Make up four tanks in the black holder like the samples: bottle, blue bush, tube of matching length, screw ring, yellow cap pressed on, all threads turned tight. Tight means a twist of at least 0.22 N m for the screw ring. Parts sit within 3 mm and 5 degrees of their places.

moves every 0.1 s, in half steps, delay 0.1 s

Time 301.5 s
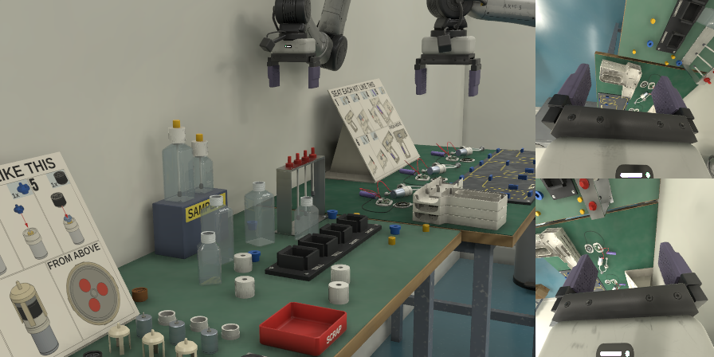C513 R518547698500600500412500547094e542528771 L592545623500600500412500547094e672503642

hold
R515504510 L505500512
R539510528 L516500529
R563518546 L525502546
R574522552 L530502553
R573522554 L529500555
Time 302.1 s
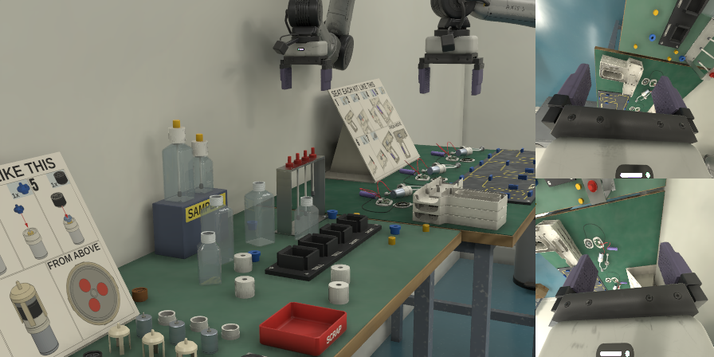C513 R525549704500600500412500547094e548529778 L595545629500600500412500547094e675505643

R575520555 L529500555
R576520556 L528500557
R577522554 L529500555
R569520549 L527500551
R557516541 L522500542
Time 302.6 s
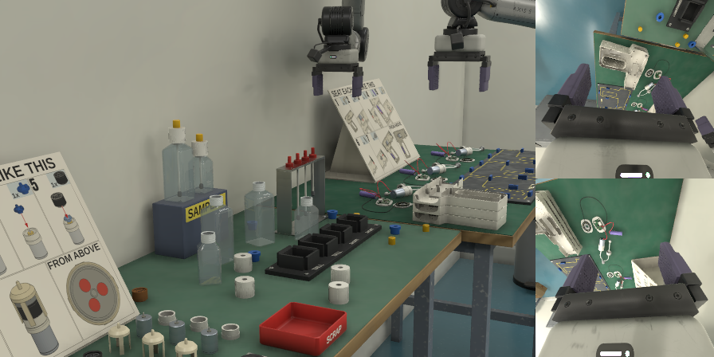C513 R548555720500600500412500547094e562525796 L604545645500600500412500547094e684508649

R537510527 L514500528
R517504511
hold
hold
hold
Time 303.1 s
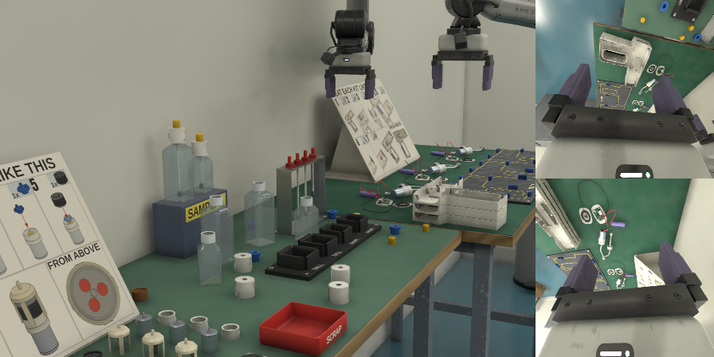C513 R554557724500600500412500547094e568522804 L606545650500600500412500547094e687509651

B501500498
B503500492
B506500483
B509500475
B512500467
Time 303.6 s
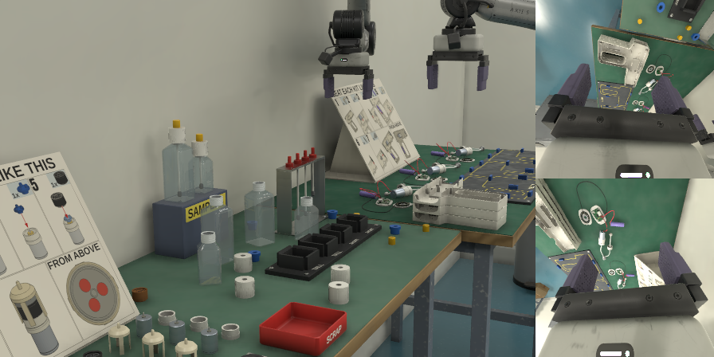C513 R553557725500600500413500550094e569522804 L602545649500600500413500550094e684509648

B516501459
B519501451
B522502445
B524503439
B527505433
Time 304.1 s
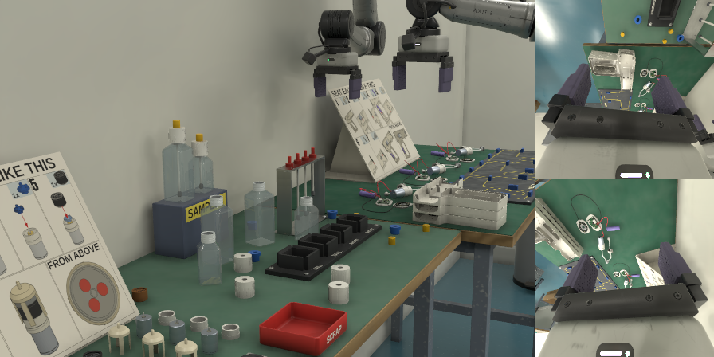C513 R546557728500600500423500564094e575522804 L581545645500600500423500564094e664509631

B529507428
B531508424
B532510421
B532513419
B532516417
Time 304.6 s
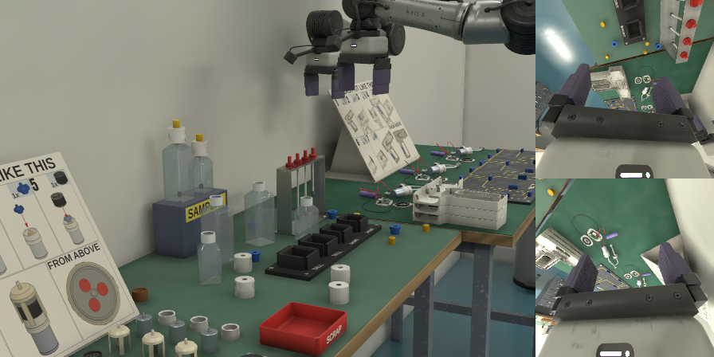C513 R538557733500600500444500583094e587522798 L549545643500600500444500583094e626509608

B531518416
L500500500 B530519416
B528521418
B526522420
B524522422
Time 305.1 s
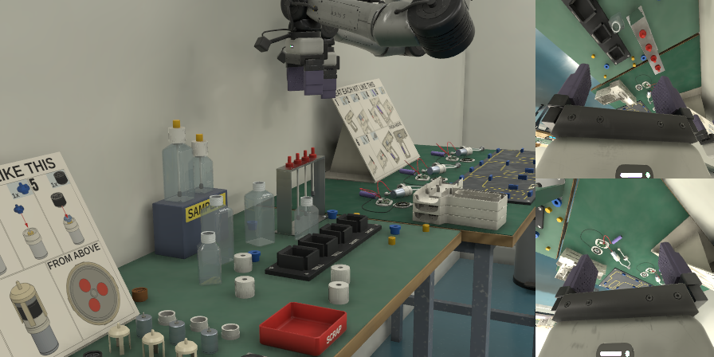C513 R536557736500600500472500596094e602522783 L519545647500600500472500596094e581509591

B521522425
B518522430
B515521435
B513519441
B510517447
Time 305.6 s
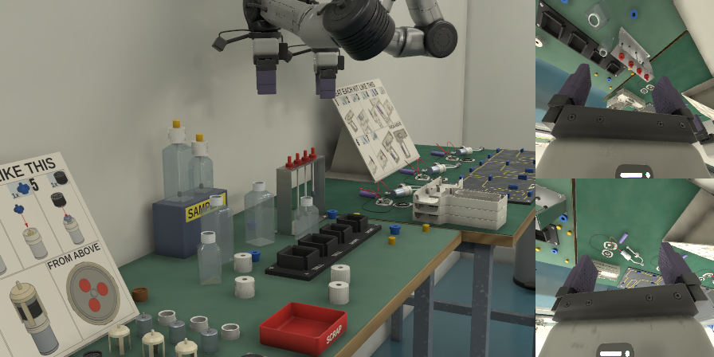C513 R540557737500600500498500600094e615522765 L500545655500600500498500600094e543509585

B508515454
B506512462
B504510470
B503507478
B502504486
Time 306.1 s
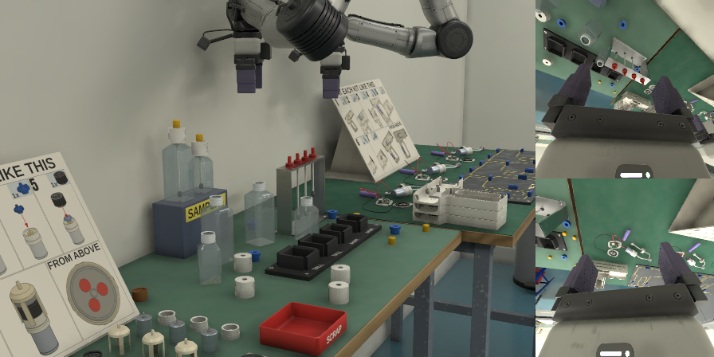C513 R544557737500600500513500599094e623522753 L492545662500600500513500599094e523509587

hold
hold
hold
hold
hold
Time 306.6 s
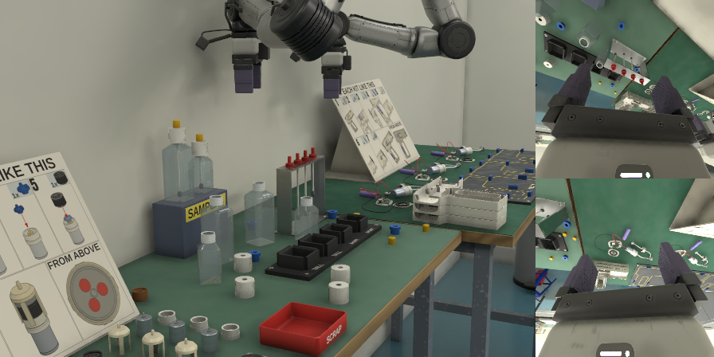C513 R544557737500600500515500599094e624522751 L491545663500600500515500599094e520509587

L517512486500506504468
L536530472501514510500
L553558458504520514500
L560580453505524516500
L562590450506526517500
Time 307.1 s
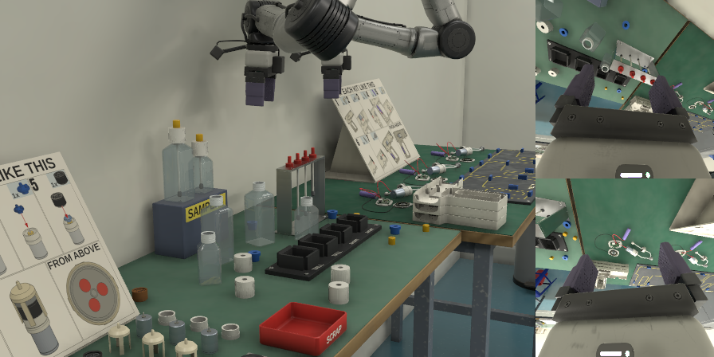C513 R544557737500600500515500599094e624522751 L498551658494600502523500597084e526508580

L564592451506526517500
L564590451506526517500
L563590452508526518500
L564590451509526516500e552482460
L563588452509526516500e546486471
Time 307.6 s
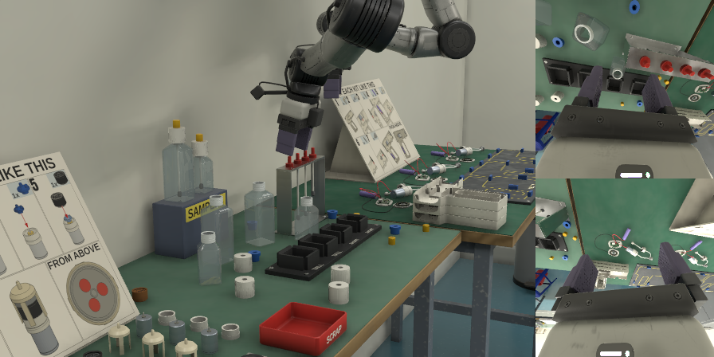C513 R544557737500600500515500599094e624522751 L514576645479597511546500589062e544505565

L552572460508520511500
L541554470505512507500
L520530484
L507510495502502501500
hold
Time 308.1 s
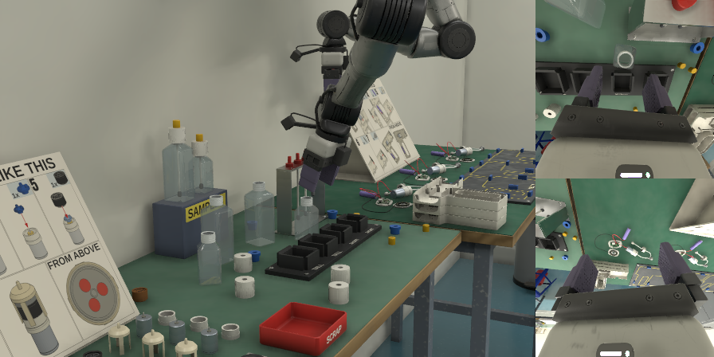C513 R544557737500600500515500599094e624522751 L527593636472594520559500581062e553503560

hold
L490528506500494500500
L482558513500490500500
L476574519
L477572517
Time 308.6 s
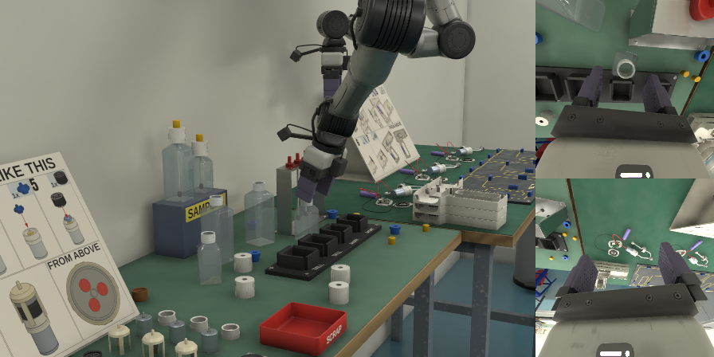C513 R544557737500600500515500599094e624522751 L525599637472594520557500582062e554507564

L482558513
L488540509
L494520503
hold
hold
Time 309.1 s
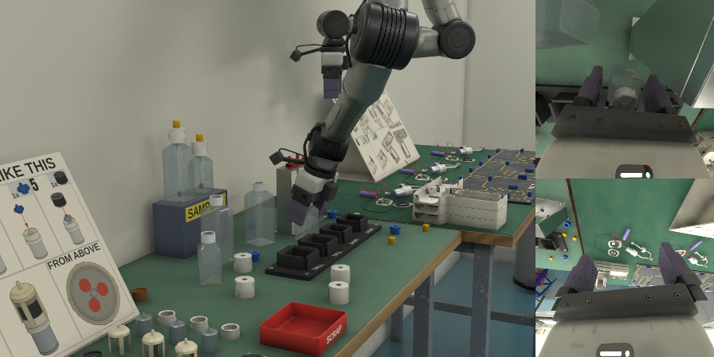C513 R544557737500600500515500599094e624522751 L520613640472594520556500583062e553514574

hold
L500500500500498500473
hold
L502500501
hold
hold
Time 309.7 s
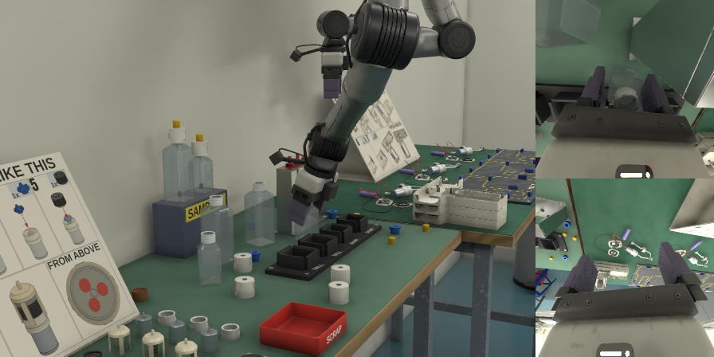C513 R544557737500600500515500599094e624522751 L520613640471594519555500583056e553514574

hold
L501494498e491494495
L512460491
L523420483500496500493
L537392475498494499504
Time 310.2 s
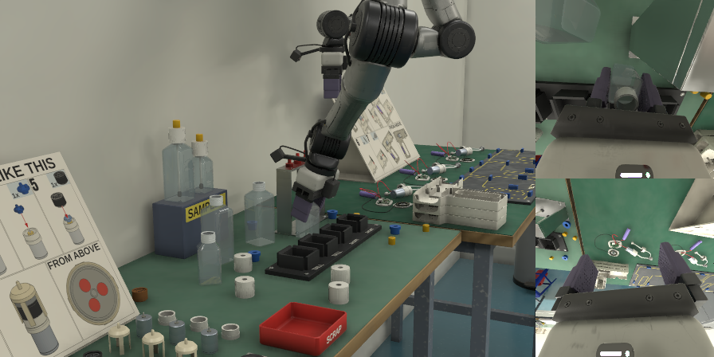C513 R544557737500600500515500599094e624522751 L521611640471594519555500583041e552512571

L542388473500492500500
L549436472500492500500
L556498474500492500500e531486481
L543548485500494500500
L517568494500496500500
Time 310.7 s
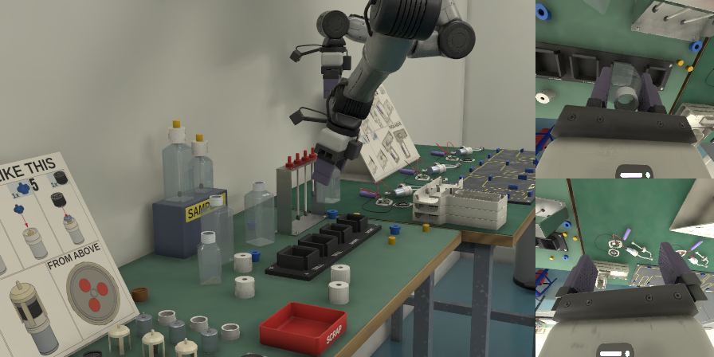C513 R544557737500600500515500599094e624522751 L533591632471594517550500587040e560502558

L503548499
hold
hold
hold
L500514500
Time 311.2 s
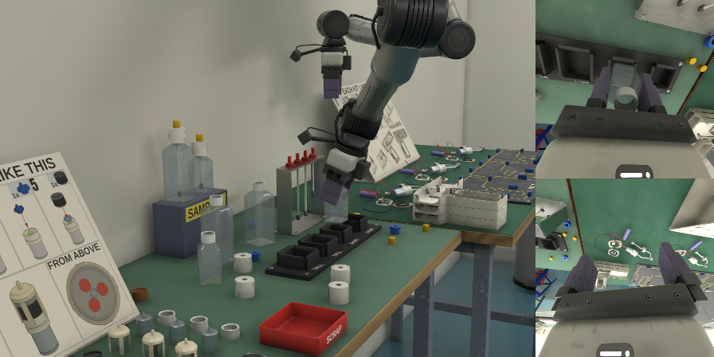C513 R544557737500600500515500599094e624522751 L536600631470594516548500588041e562505561

L499528497
L499536497
L500538500
L502532501
L502522501
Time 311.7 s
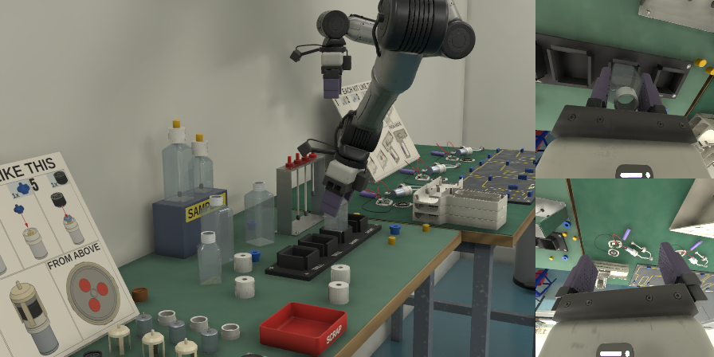C513 R544557737500600500515500599094e624522751 L535607631470594516548500588041e563509565

L501512498
hold
hold
L500502500500500500511
hold
hold
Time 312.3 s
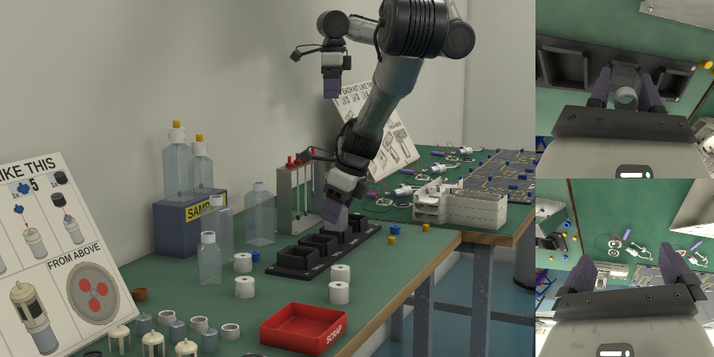C513 R544557737500600500515500599094e624522751 L536610631470594517548500588041e564510566

hold
L500492500
L498460499e491480479
L503426499498500499500e486466463
L525414509493506492500
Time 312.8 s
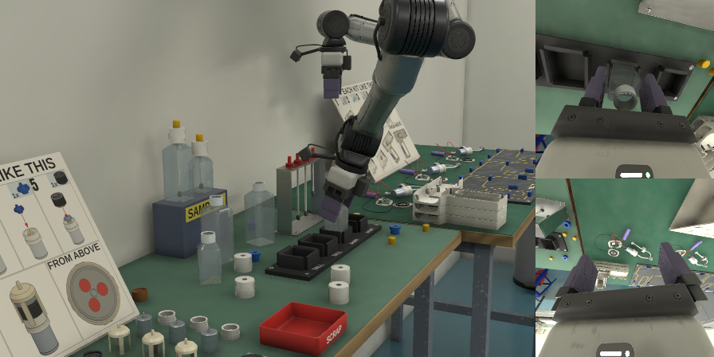C513 R544557737500600500515500599094e624522751 L536607631470594517548500588052e563508565

L553426525489514483500
L580478537487520479500
L598534545486522476500
L612564550484522475500
L605566549482520479500e518556574
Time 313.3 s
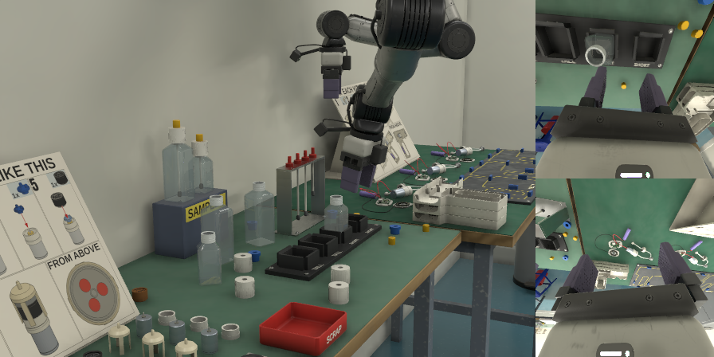C513 R544557737500600500515500599094e624522751 L551597638486598510559500581052e562508564

L586554538485516482500
L561540529491512488500
L537522516
hold
L500500500498500499500
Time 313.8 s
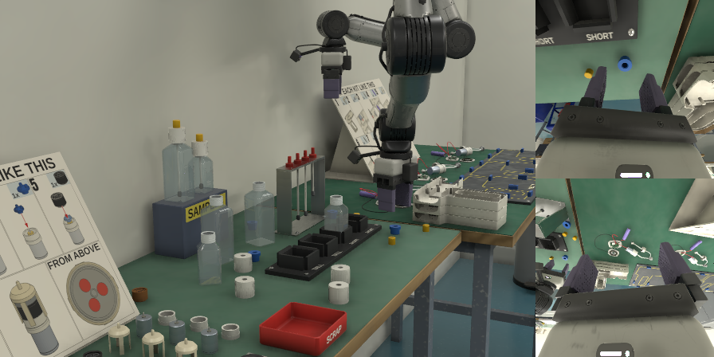C513 R544557737500600500515500599094e624522751 L572610647500600500569500572052e567518579

L498500499
L500500500500500500500
L500504500500500500487
L498528499
L498554499
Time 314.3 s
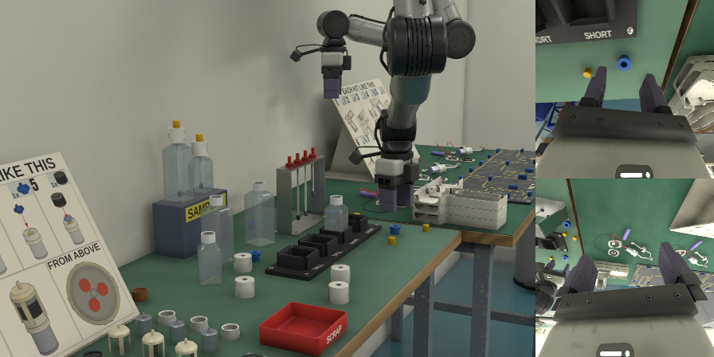C513 R544557737500600500515500599094e624522751 L572610647500600500569500572052e567519579

L500554500
L500540500
L498520499
hold
hold
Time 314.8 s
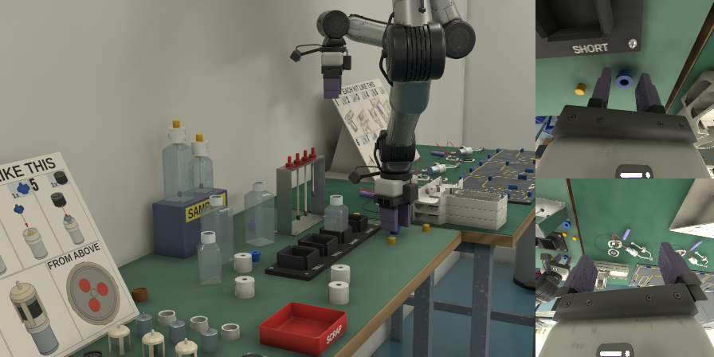C513 R544557737500600500515500599094e624522751 L572621647500600500569500572039e568522585

L501500498
hold
hold
L500500500500500500479
hold
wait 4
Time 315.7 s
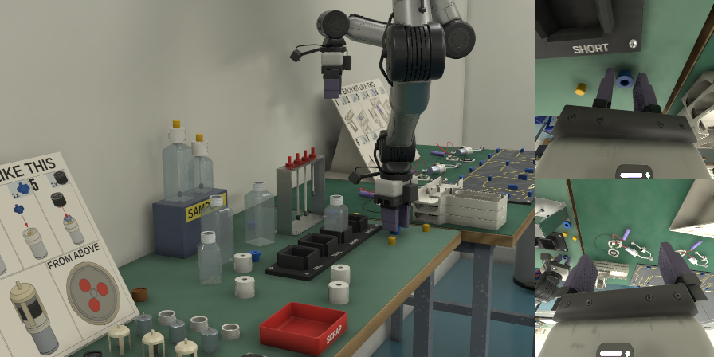C513 R544557737500600500515500599094e624522751 L572621647500600500569500572031e568522585

hold
hold
L495484497500508500493
L484458491500520500500
L461438480500538500500e446474452
L438430468500558500500e418464446
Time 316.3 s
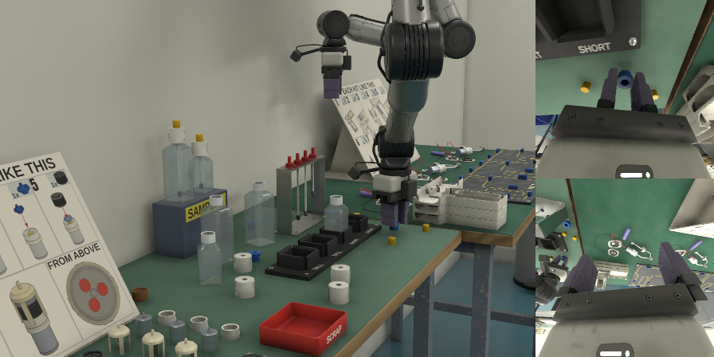C513 R544557737500600500515500599094e624522751 L570617646500600500574500567024e566520582

L421428461500570500500
L419426460501574498500
L419428460501576498504
L416432458500576500500
L424450460500564500500
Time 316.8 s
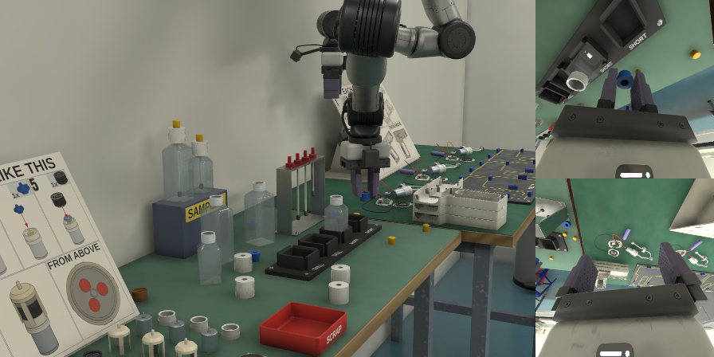C513 R544557737500600500515500599094e624522751 L551598637500600501599500512024e544507568

L441480470500544500500
L464500482500524500500
L483504493
hold
L500500500
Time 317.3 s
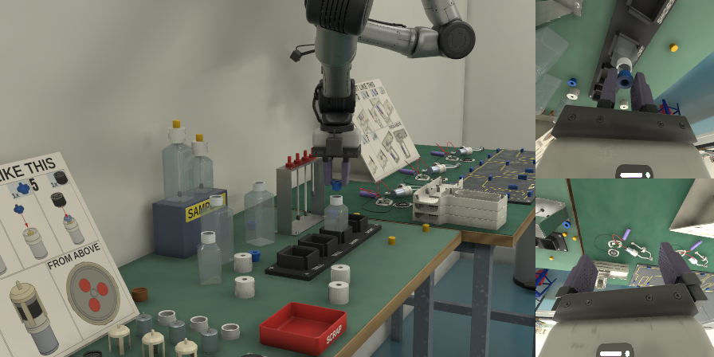C513 R544557737500600500515500599094e624522751 L537592630500600501597500477024e533498563

hold
hold
hold
L500514500
L499528502
L501532503500502500500
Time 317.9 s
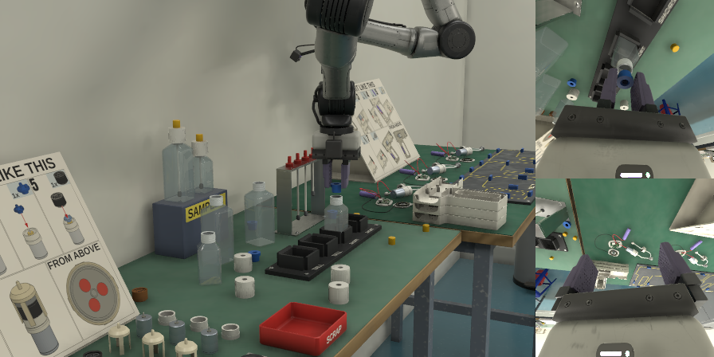C513 R544557737500600500515500599094e624522751 L537593630500600500597500477024e533499563

L500526500
L500514500
L500504500
hold
hold
L500500500500500500511
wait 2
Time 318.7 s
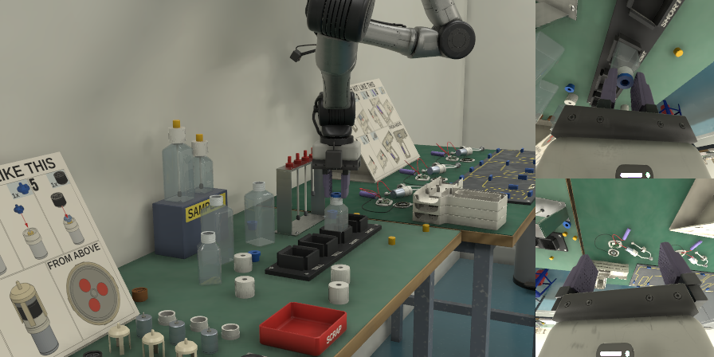C513 R544557737500600500515500599094e624522751 L537598630500600501597500476024e534502566

hold
hold
hold
L495482504500502500500e488492498
L487450511500508500500
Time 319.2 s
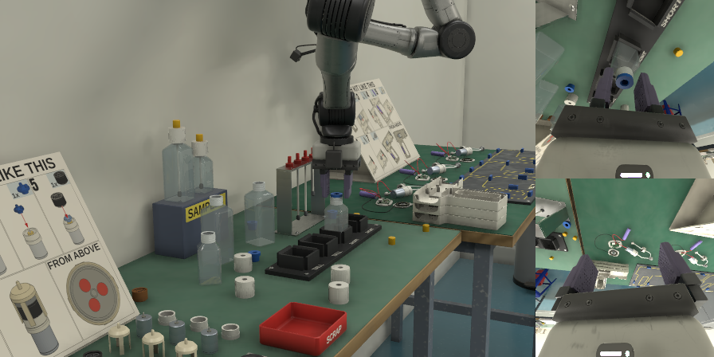C513 R544557737500600500515500599094e624522751 L537598631500600500597500476035e534502566

L467430530500514500500
L444432556498520499500
L425438578500524500500
L419444585500524500500
L427452574500520500500
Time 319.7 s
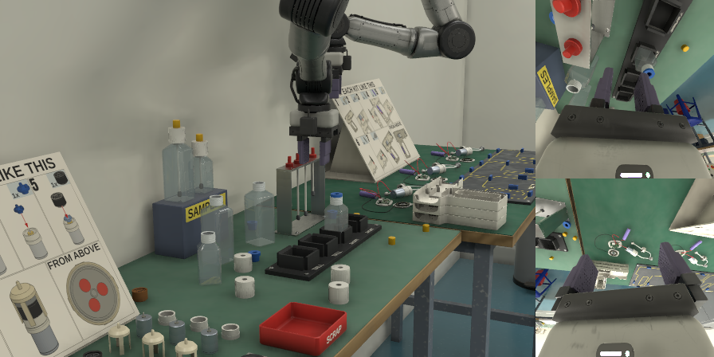C513 R544557737500600500515500599094e624522751 L524581644500600500592500461035e523498569

L441460561500514500500
L463474539500508500500
L484490516500504500500
hold
L500500500
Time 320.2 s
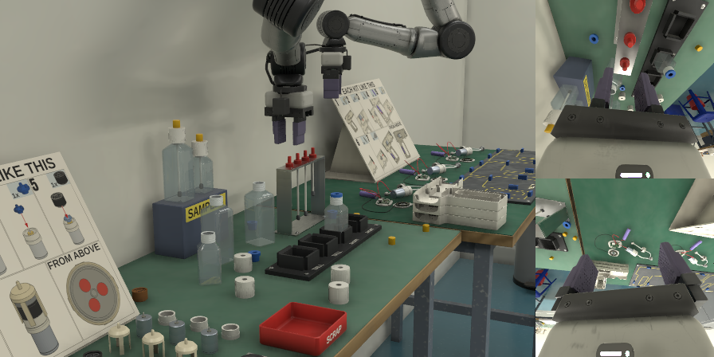C513 R544557737500600500515500599094e624522751 L514574655500600500588500452035e513498579

hold
L500514500500500500487
L501538498
L503550499e504514514
L503542499
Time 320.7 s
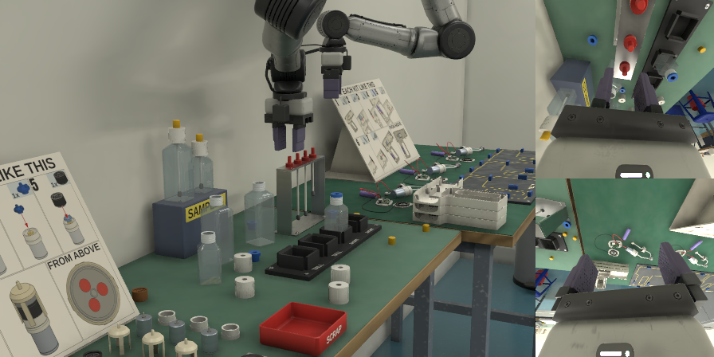C513 R544557737500600500515500599094e624522751 L513577655500600500588500452033e513499580

L498526499
hold
L500502500
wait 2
L500500500500500500478
hold
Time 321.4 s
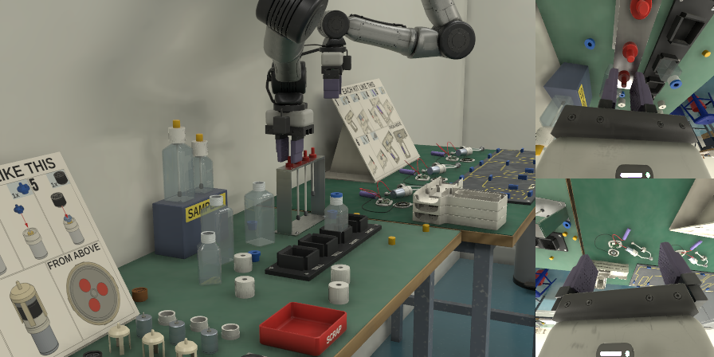C513 R544557737500600500515500599094e624522751 L514584655500600500588500452022e514501581

hold
hold
hold
hold
hold
hold
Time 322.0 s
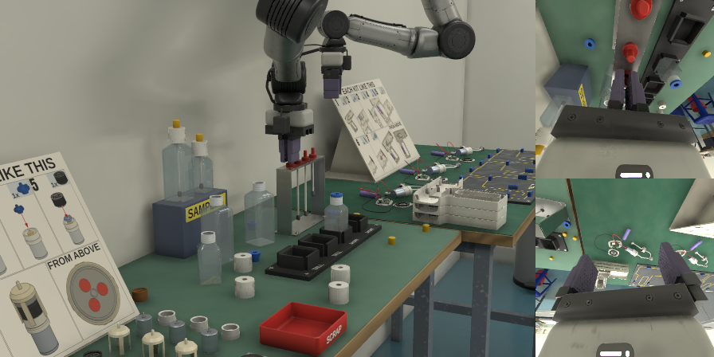C513 R544557737500600500515500599094e624522751 L514584655500600500588500452007e514501581

L500478500
L500438500
L498400499
L501376498
L519394483500492500500
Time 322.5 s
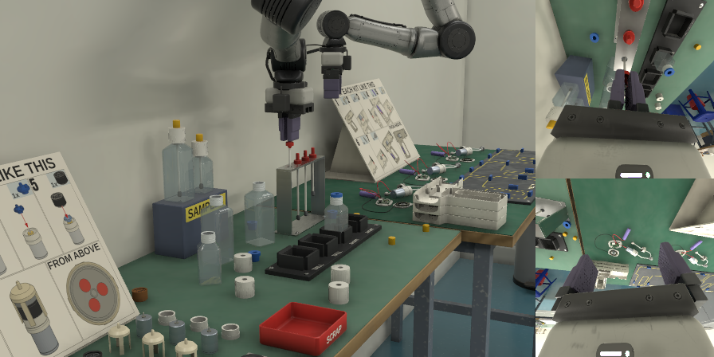C513 R544557737500600500515500599094e624522751 L514572655500600500588500452007e512497578

L550444450498482499500
L577498423498474499500
L589534414500472500500
L583548420500474500500
L570544431501482498500e556484453
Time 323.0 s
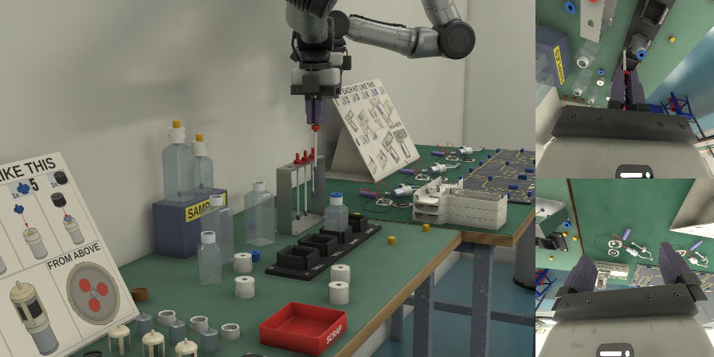C513 R544557737500600500515500599094e624522751 L530562639500600500595500469007e522490563

L546528454500490500500
L518510480500496500500
L505502496
hold
L500500500
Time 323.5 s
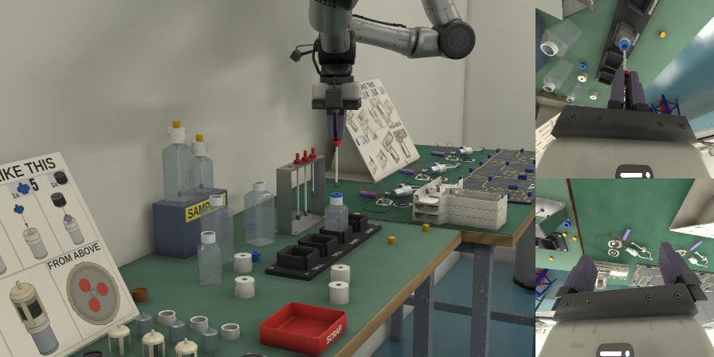C513 R544557737500600500515500599094e624522751 L537567631500600500597500476007e530488556

L500508500
L499520502
L502530501
L502532501
L500540500
